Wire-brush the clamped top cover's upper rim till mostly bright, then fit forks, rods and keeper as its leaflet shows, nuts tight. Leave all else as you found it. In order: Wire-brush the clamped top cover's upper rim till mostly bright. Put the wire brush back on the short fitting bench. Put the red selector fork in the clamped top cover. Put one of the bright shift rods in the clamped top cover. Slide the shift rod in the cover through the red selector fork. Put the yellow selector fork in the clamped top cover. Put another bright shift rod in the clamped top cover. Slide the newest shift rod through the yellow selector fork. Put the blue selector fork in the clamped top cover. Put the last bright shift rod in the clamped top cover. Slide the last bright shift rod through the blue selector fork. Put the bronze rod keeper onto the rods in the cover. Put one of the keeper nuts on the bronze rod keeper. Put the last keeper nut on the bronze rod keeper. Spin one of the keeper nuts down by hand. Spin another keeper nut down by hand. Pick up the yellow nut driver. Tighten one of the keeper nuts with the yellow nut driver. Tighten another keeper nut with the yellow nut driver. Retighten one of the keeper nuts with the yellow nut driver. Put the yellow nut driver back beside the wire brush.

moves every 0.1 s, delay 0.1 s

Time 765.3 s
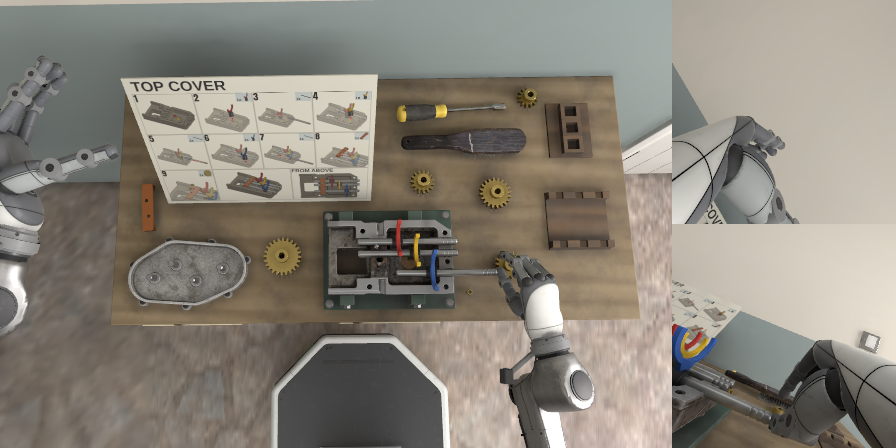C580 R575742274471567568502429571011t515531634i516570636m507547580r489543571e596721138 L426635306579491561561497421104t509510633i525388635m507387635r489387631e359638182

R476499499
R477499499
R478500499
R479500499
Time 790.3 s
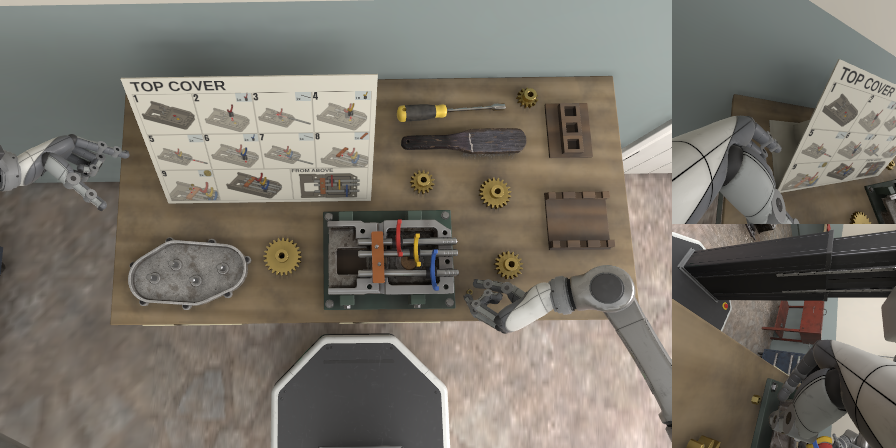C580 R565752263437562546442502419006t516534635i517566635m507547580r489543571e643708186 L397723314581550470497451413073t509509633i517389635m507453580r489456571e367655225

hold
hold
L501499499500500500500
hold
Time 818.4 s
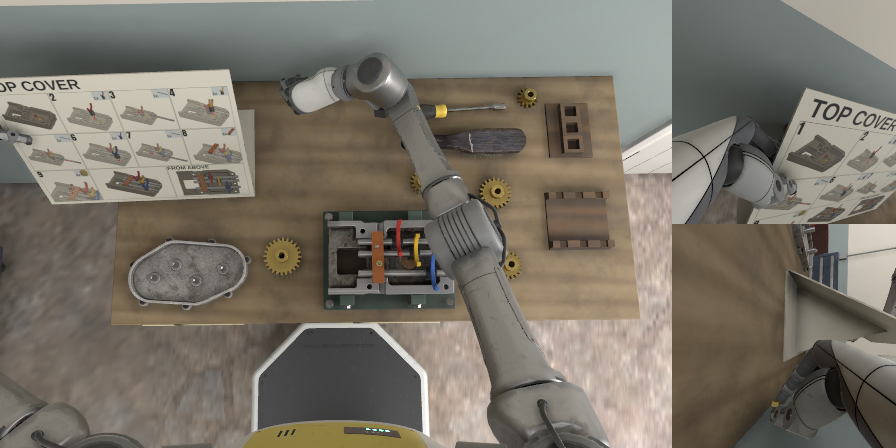C580 R476752370461567563416502446000t517539634i517562636m507547575r489545566e549699279 L357722330582550473501451413000t517456634i525443635m507444635r489444631e359659250

R502456469 Lt503461479
R502455463 Lt502461479
R505458461500501501500 Lt502462479
R513471455500506501500 Lt502462479
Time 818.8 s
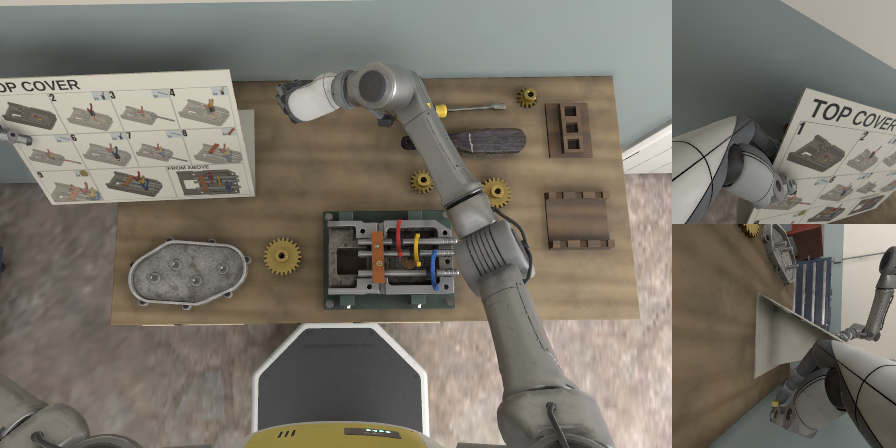C580 R477735357462567564416503446000t517539634i517562636m507547575r489545566e562706272 L357722330582550473501451413000t517456634i525443635m507444635r489444631e359659250

R521486450499511501500 Lt502462479
R526495447499514501500 Lt502462479
R528498448499515501500 Lt502462479
R528500448500515501500 Lt502462479
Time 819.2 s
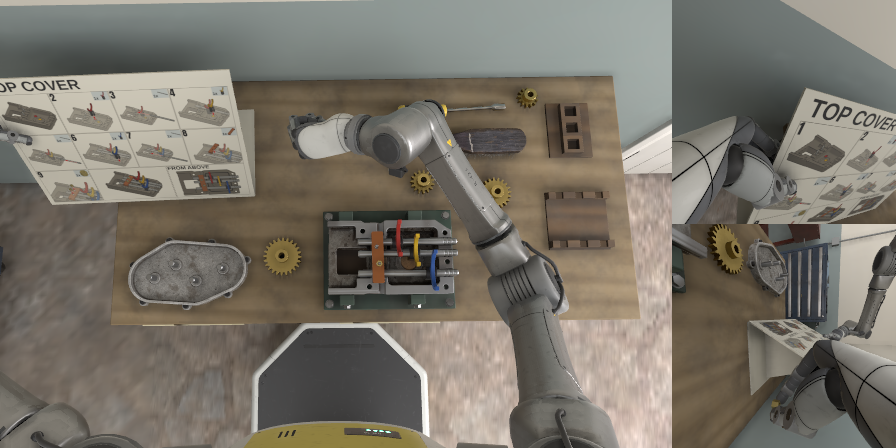C580 R484729340471567569409502459000t517539634i517562636m507547575r489545566e578715259 L357722330582550473501451413000t517456634i525443635m507444635r489444631e359659250

R528500448500515500500 Lt502462479
R528500448499515500500 Lt502462479
R528500449499516500500 Lt502462479i496519490
R528500449499516500500 Lt502462479
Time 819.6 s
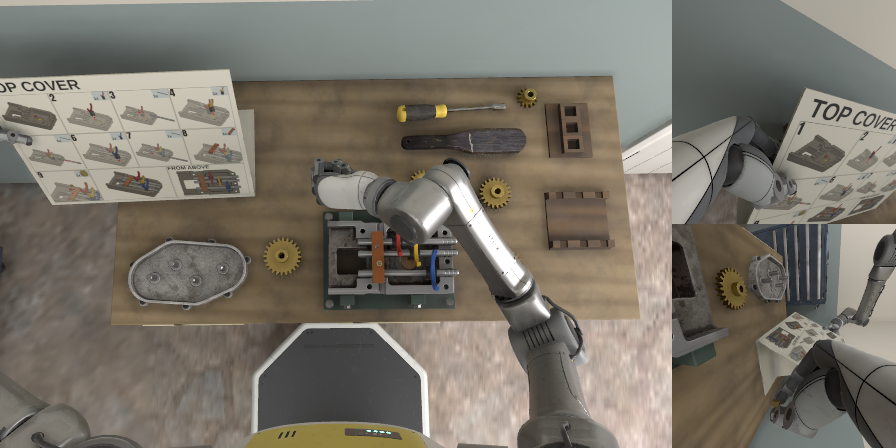C580 R498729316488567574402502482000t517539634i517562636m507547575r489545566e588724238 L357722330582550473501451413000t517456634i525443635m507444635r489444631e360659250

R529500449500516500500 Lt502462479
R529500449500516500500e501512436 Lt502462479
R528502450500516499500e499508436 Lt502462479
R525505456499515499500e496505437 Lt502462479m499517489
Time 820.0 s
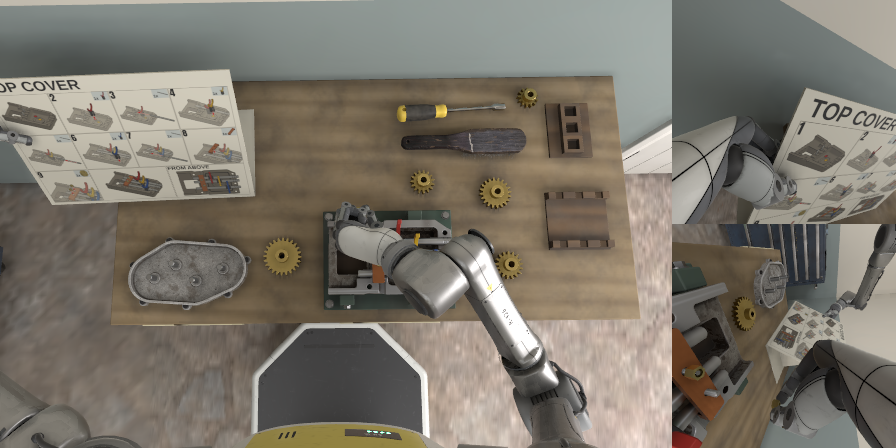C580 R510729295504567574400501505000t517539634i517562636m507547575r489545566e590731212 L357722330582550473501451413000t517456634i525443635m507444635r489444631e360659250

R520509464499512499500e488503437 Lt502462479
R513515478500508499500e482501447 Lt502462479m499517489
R506517490e482501464 Lt502462479
R503512497e489501483 Lt502462479
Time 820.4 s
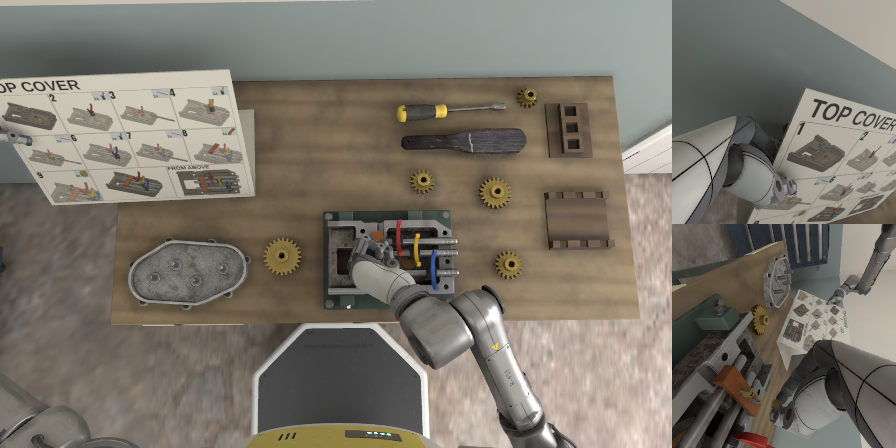C580 R517733282516567573402502519000t517539634i517562636m507547575r489545566e587732187 L357722330582550473501451413000t517456634i525443635m506444635r489444631e360659251

Lt502462479
Lt502462479
R501499499 Lt501462479
Lt501462479
Lt501462479
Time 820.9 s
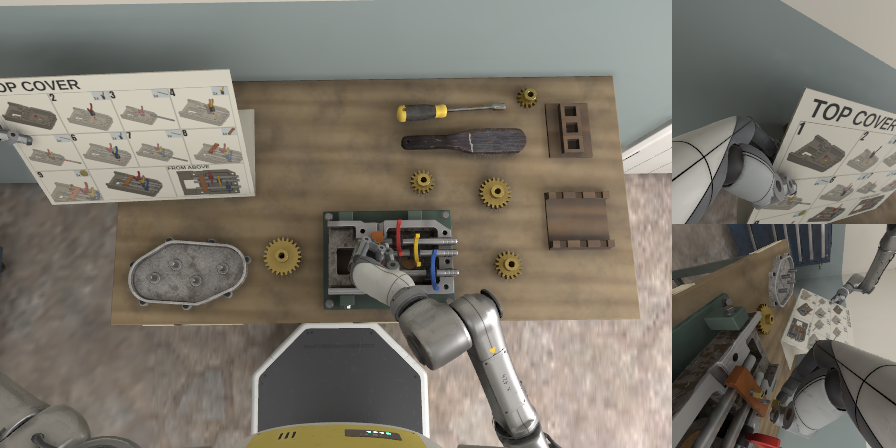C580 R517736282516567573402502520000t517539634i517562636m507547575r489545566e584732182 L357722330582550473501451413000t517456634i525443635m506444635r489444631e360659251

Lt501462479r500506498
R501500500 Lt501462479
Lt501462479
Lt501462479r501506497
Lt501461479r501507497
Lt501462479
R500500499 Lt501462479r500506498
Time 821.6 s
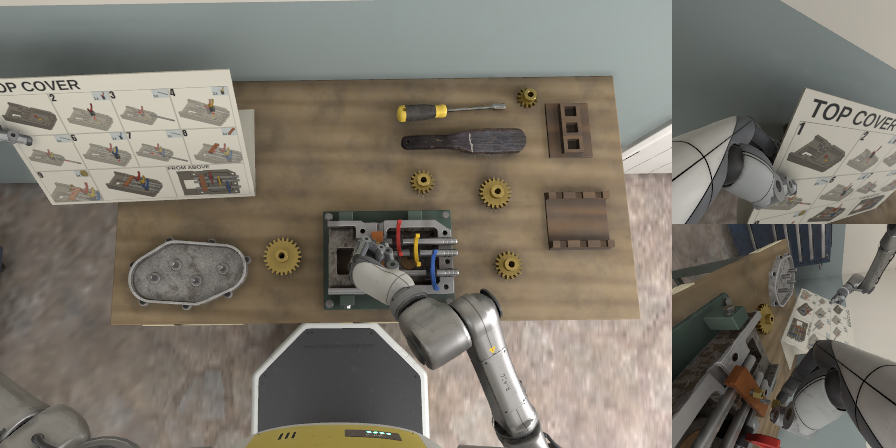C580 R517736283516567573402502520000t517539634i517562636m507547575r489545566e584732182 L357722330582550473501451413000t517456634i525444634m506444634r489444631e360659251

R500502499499500500500 Lt501462479
R501504498 Lt501461479
R501504499499500500500 Lt501462479
R501504499 Lt501462479r500507497
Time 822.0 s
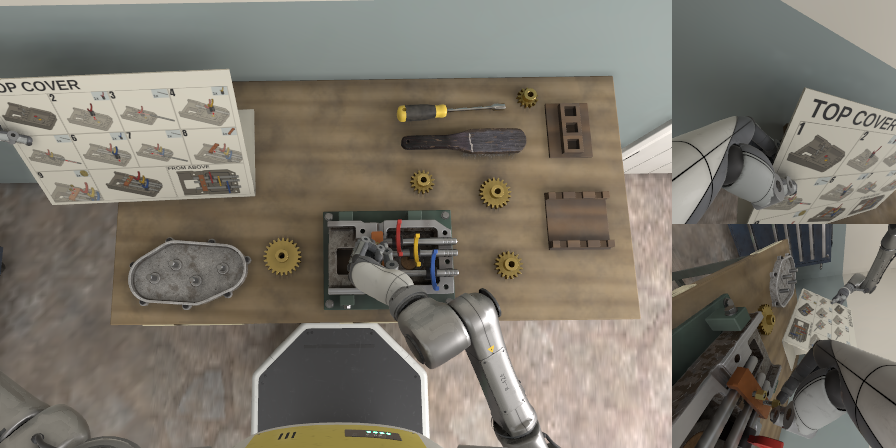C580 R517737282516567572402503520000t517539634i517562636m507547575r489545566e584732182 L357722330582550473501451413000t517456634i525444634m506444634r489444632e360659251

R501504499 Lt501462479
R501503498 Lt501461479
R501501499 Lt501461479
R501500499 Lt501462479
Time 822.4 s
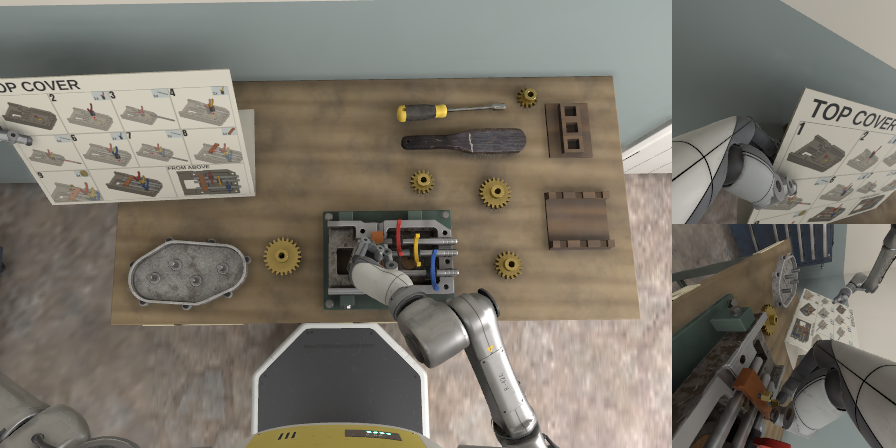C580 R517738282516568572402503520000t517539634i517562636m507547575r489545566e584732182 L357722330582550473501451413000t517457634i525444634m506444634r489444632e360659251

Lt501462479
Ri500496499m500500499 Lt501462479
Rt500502499i500498499 Lt501462479
Rt500499500i500500499m500500501 Lt501462479
Ri500501500m500500501 Lt501462480
Rt500499500 Lt501462480
Rt500499500i500501500 Lt501462480
Rt500498500i500502500 Lt501462480
Rt499496500i499504500 Lt501462480
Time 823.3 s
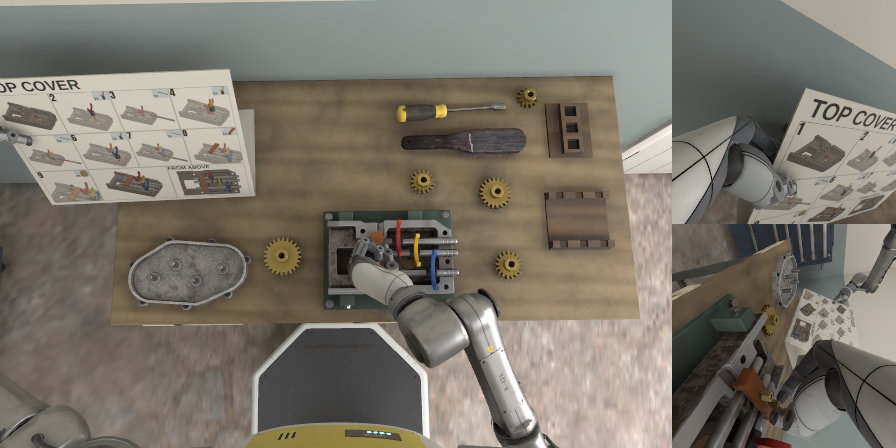C580 R517739282516568572402503520002t516537634i517563636m507547575r489545566e584732181 L357722330582550473501451413000t517457634i525444634m506444634r489444632e360659251

Rt499498500i499504500r500500501 Lt501462480
Rm500500502r500499503 Lt501462480i496518491
Ri500501500r500499504 Lt501462480
R501496499m500500502 Lt501462480
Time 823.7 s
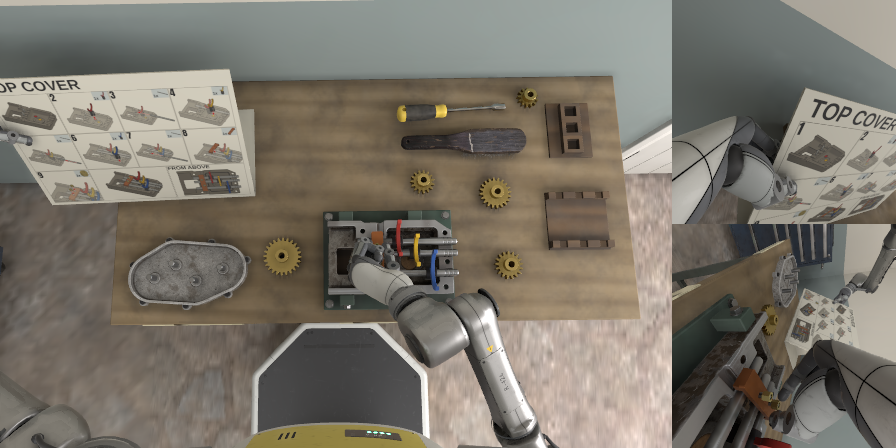C580 R517739282516568572402503520006t516535634i517567636m507548576r489544567e584732181 L357722330582550473501451413000t517457634i524443634m506444634r489444632e360659251

R501490499m500500502r500500502 Lt500462480
R501486499 Lt500462479
R501487499m499500502r500500501 Lt500462479r500507497
R501490499 Lt500462480
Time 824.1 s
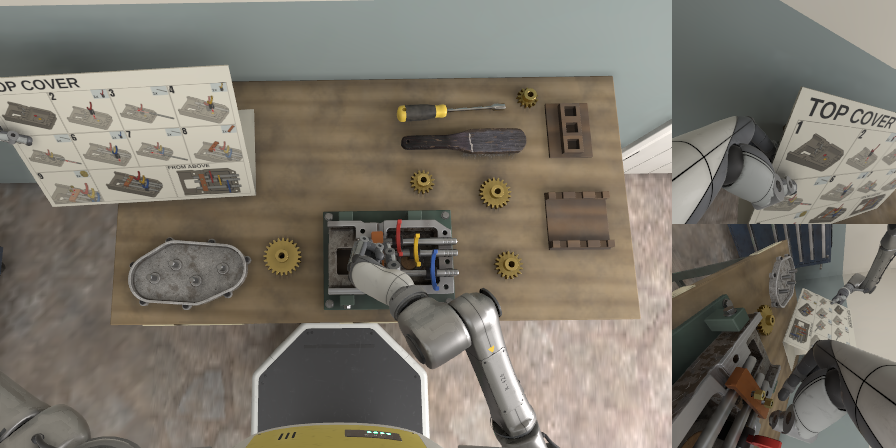C580 R517735282516568572402503519006t516535634i517567636m507547578r489544570e583732183 L357722330582550473501451413000t517456634i522443634m506444634r489445632e360659251

Lt500462480
Rm500500501 Lt500462480
Lt499462480
Lt499462480i499518491
R504491500e502501509 Lt499462480
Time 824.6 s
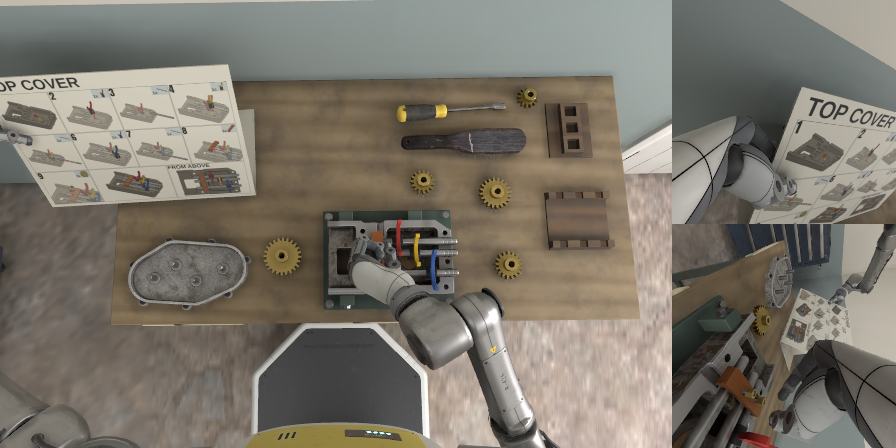C580 R517733282516568572402503520006t516535634i517567636m507547580r489544571e582733184 L357722330582550473501451413000t517456634i522443634m506444634r489445632e360659251

R508477501e502502518 Lt499462480
R522473503 Lt499462480i494516492r500508496
R541480507 Lt499461480
R554487509 Lt499461480
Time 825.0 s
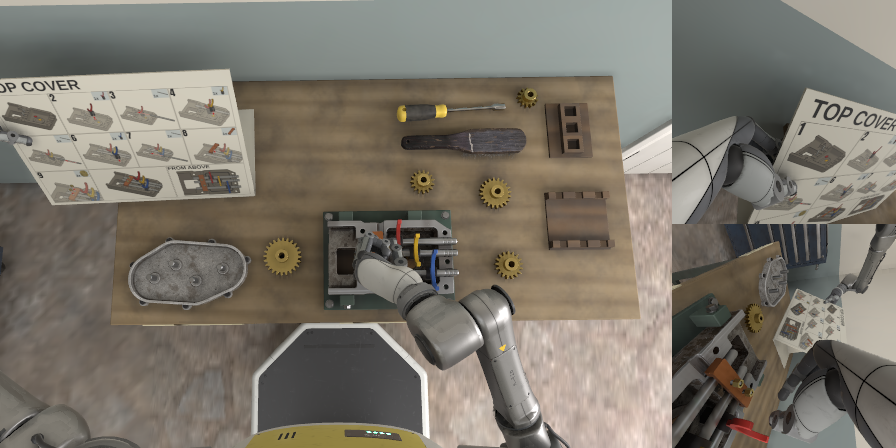C580 R519727283516568572402502519006t516535634i517567636m507547580r489544571e585733188 L357722330582550473501451413000t517457634i528444634m506444634r489445632e360659251

R559491510e549481502 Lt499461480
R559492510e550476498 L507498498t499461479
R559492510e547474495 L515498499500502501500t499461479
R559491510e543472492 L520499499500504501500t499461479i494517492
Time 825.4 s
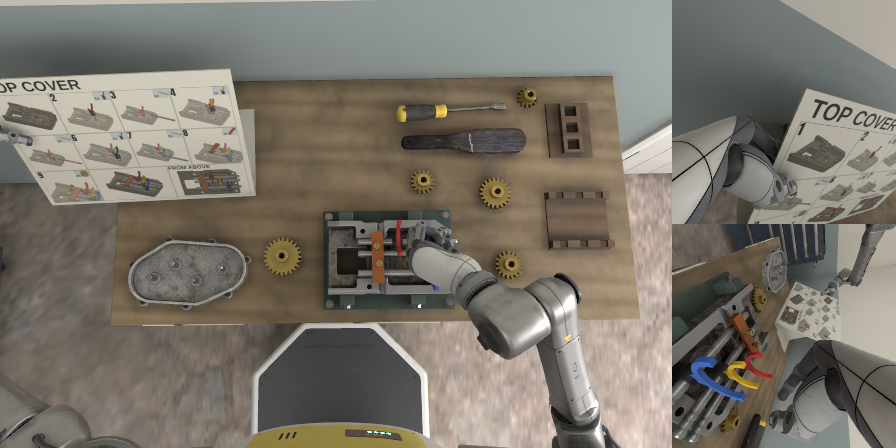C580 R543722287515568572402502519006t516535634i517567636m507547580r489544571e604725189 L358722330582550473501451413000t517457634i527444634m506444634r488445631e359659250

R559492510e538472490 L523499500500505500500t499461479
R559492511e533471489 L525498500t499461480e498497498
R559492511e529473490 L528498500500502500500t499461479i492517491e496495494
R560492510 L530498499t500461479i492518491e494495491
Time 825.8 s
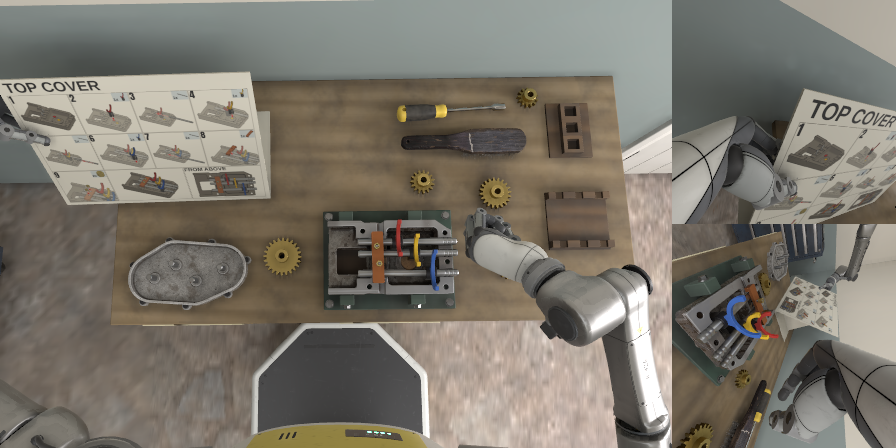C580 R567718292515568572402502519006t516535634i517567636m507547580r489544571e621713185 L367722330581550468496451413000t517457635i529444635m506445634r488446631e358659247

R560492509 L532499499t500461479
R552492508 L532498499t500461479i496518491
R540494507 L532498499t500461479i499517492
R525497504 L531498499t499461479i500516492
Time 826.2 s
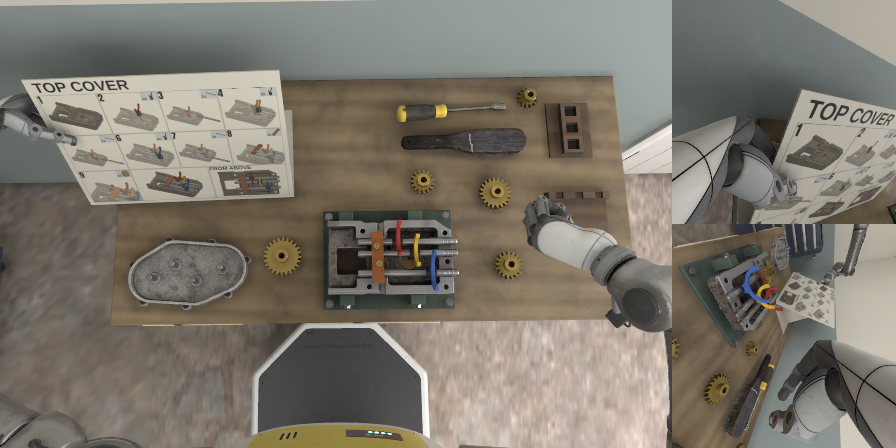C580 R588715296515568572402502519006t516535634i517567636m507547580r489544571e630704181 L378722330580550467495451413000t517457634i521444634m506445634r488446631e355657243

R511499501 L530499499t499461479i499517492
R503499499 L529499499t499461479i497517491
L526499499t499461479i502516492
L519499499t499461479
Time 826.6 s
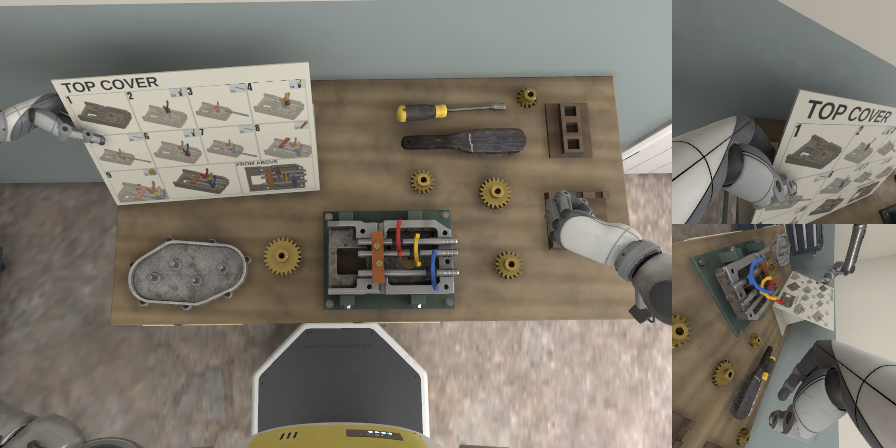C580 R596714297516568572402502519006t516535634i517567636m507547580r489544571e631702181 L392722331580550468495451413000t517457634i518444634m506445634r488446631e354656241

L509499499t498461479
Lt498461479r501506497
Lt498461479
Lt498461479i503517492
Lt497461479r500505497
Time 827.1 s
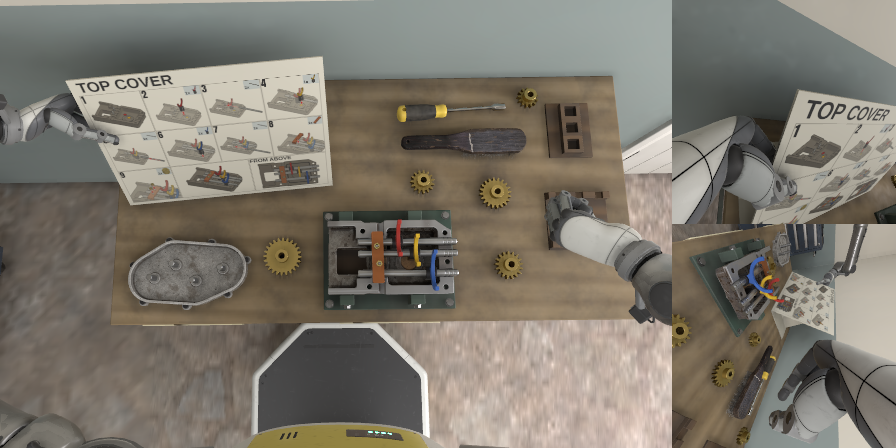C580 R596714297516568572402503520006t516535634i517567636m507547580r489544571e631702181 L397722331580550468495451413000t517457634i518444634m506445634r489446631e354656241

Lt497461479
L499499499t497461479
Lt497461479
Lt496461479r500504498
Lt496461479
L500499499499500501500t496461479
L501499500499501501500t496461479e502497504
L507498501500503501500t495461479i502518492e504499509
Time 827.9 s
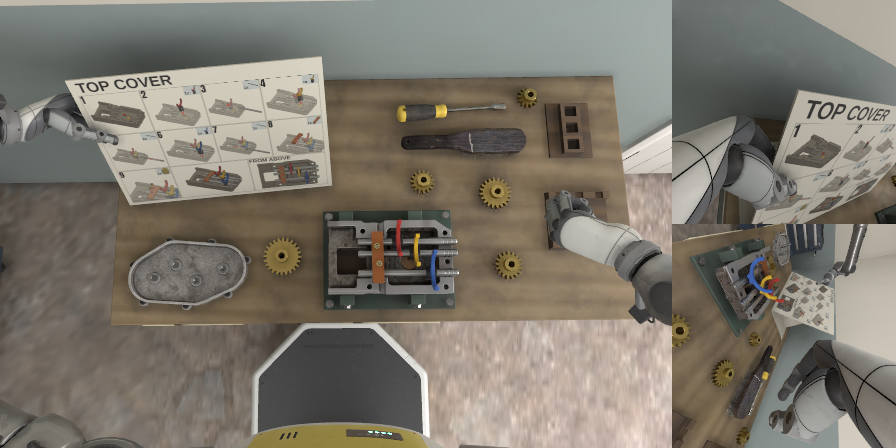C580 R596714297516568572402503520006t516535634i517567636m507547580r489544571e631702181 L396722331580550468495451413000t517457634i518444634m506445634r489446631e354656241

L513498502500506500500t495461479e506502510
L516499502500507500500t495462479i500517492
L516499501499506500500t495462479i495513494
L516498501500505500500t495461479i494511495
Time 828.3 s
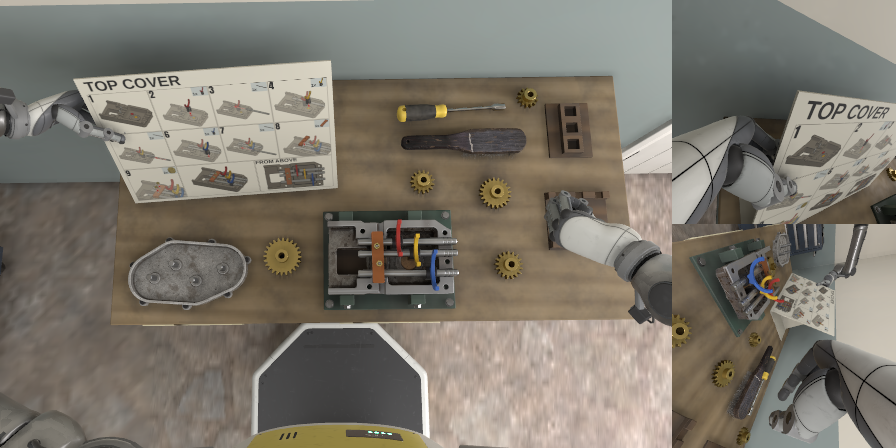C580 R596714297516568572402503520006t516535634i517567636m507547580r489544571e631702181 L400722331578550462490451414000t517457634i529444635m506445634r489446630e356656245

L516499499t495460479
L516499498500502500500t495462479i496515493
L515499498t495462480
L516499498500501501500t495462480
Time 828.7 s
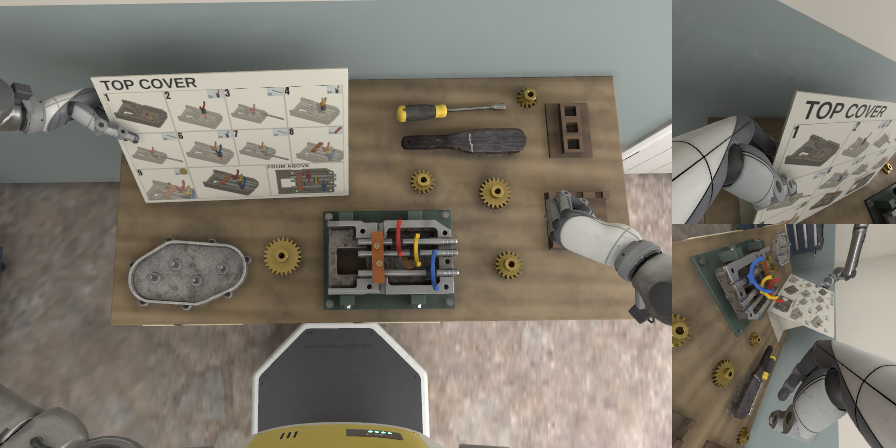C580 R596714297516568572402503520006t516535634i517567636m507547580r489544571e631702181 L407722331576550458485451414000t517457634i526442635m506445634r489447630e357657247

L516499498500501501500t495462479i496516492
L515499498500502500500t495462479
L515499499t495462479i496516493
L514499499500501500500t495462479r500503499
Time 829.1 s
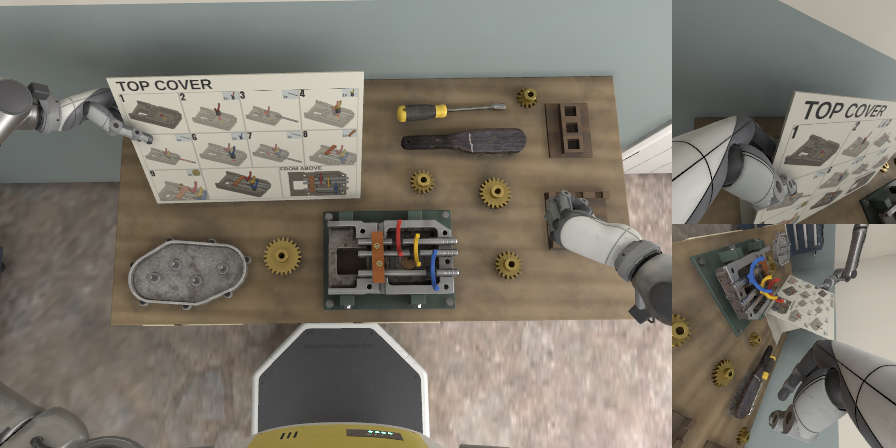C580 R596714297516568572402503520006t516535634i517567636m507547580r489544571e631702181 L413722331575550457484451414000t517457634i526442635m506445634r489447630e358658247

L512499498t495462480
L507499498t495462480
Lt495462480i496517492r500504498
Lt495462480
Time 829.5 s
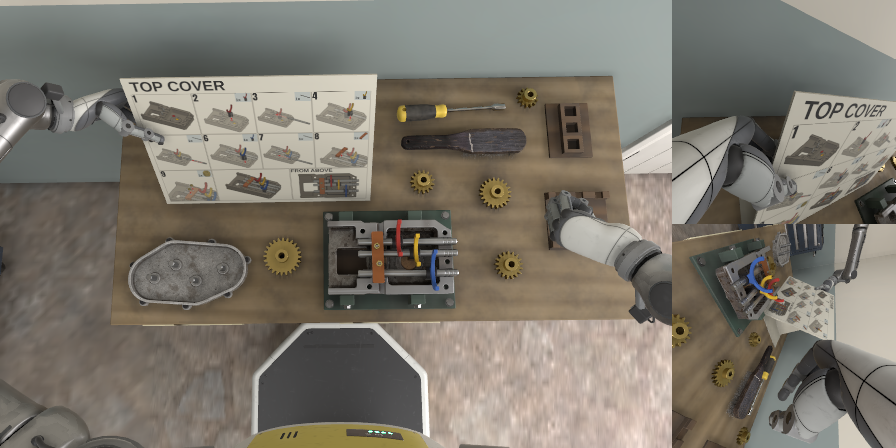C580 R596714297516568572402503520006t516535634i517567636m507547580r489544571e631702181 L418722331575550457483451415000t517457634i525442635m506445634r489446631e358658248

Lt495462480
L500499499t498473488i497512495m499512493r500502499
Lt498492497i499504499m500503498r500501500
Lt500501500i501500500m501500500r500499500
Li501499500m503499500
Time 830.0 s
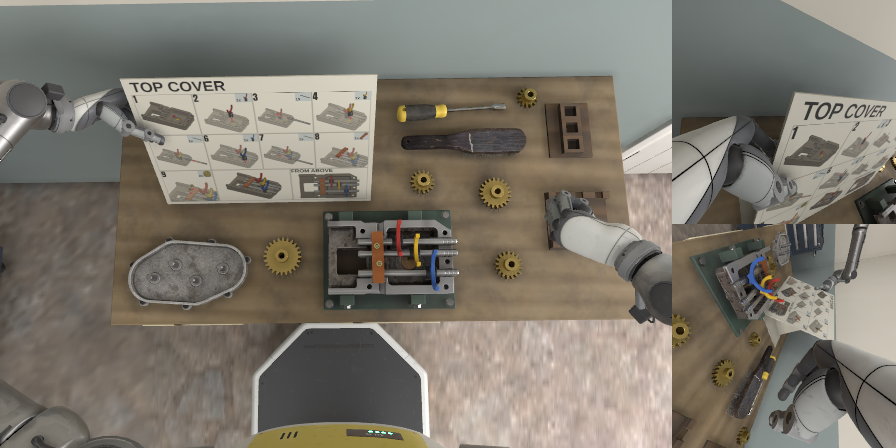C580 R596714297516568572402503520006t516535634i517567636m507547580r489544571e631702181 L418722331575550457483451415000t517458634i525442635m504444634r488446631e358658248

Li500499500m501499500r500499500
Lt500500499i500499500m500499500r500498500
Lt500502500i500497500m500497500r500496500
Lt499507499i500492499m500492500r500490500
Lt498509500i500489500m500488501r500487501
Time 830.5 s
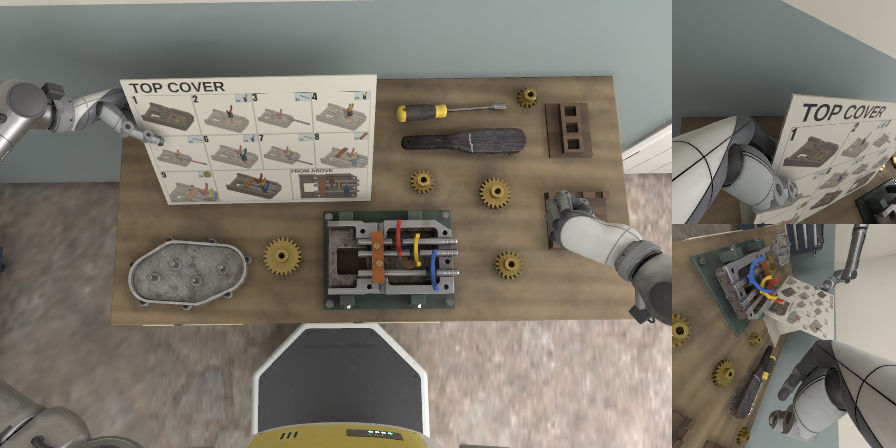C580 R596714297516568572402503520006t516535634i517567636m507547580r489544571e631702181 L418722331575550457483451415003t517460634i525440635m506442634r488444631e358658248

Lt498510500i500489500m500488501r500487501
Lt498510500i500489500m500488500r500489500
Lt498510500i499490500m500489500r500488500
Lt499508500m500492500r500491500
